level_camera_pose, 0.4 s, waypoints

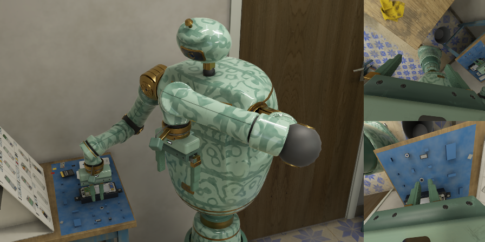R -318 1010 1370, 0 100 0, -95 0 -30, 19. L -15 638 952, 0 100 0, -69 0 72, 110. Base. Camera 1074, 0 45 89, 100 1 0
R421752592500600500405500470019 L496660488500600500431500572110 B500500500

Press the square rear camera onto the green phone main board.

R433756578500600500405500468019
